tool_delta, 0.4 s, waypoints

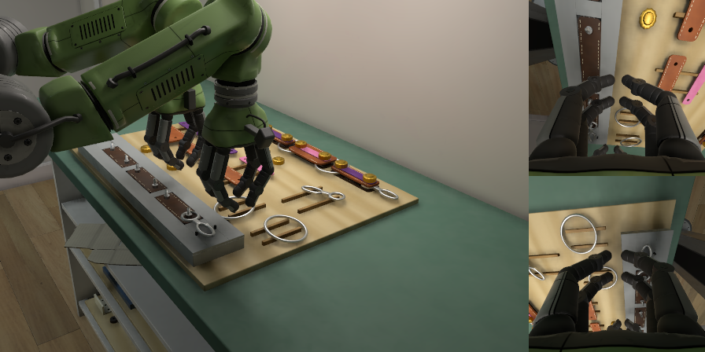R -36 362 683, -1 100 1, -84 0 -54, 12, tips 19 -14 147, 18 14 147, -18 14 146, -18 -14 146. L -143 363 824, -1 100 0, 75 1 66, 9, tips 18 14 145, 18 -11 145, -18 -11 145, -18 12 145. Base. Camera 442, 1 43 90, 100 -2 0

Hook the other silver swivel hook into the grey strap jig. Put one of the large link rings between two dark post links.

R520417501501493514499i500500500m500500500r500500500 L396615499499499473506t500502501i500496502m500496501r500503501
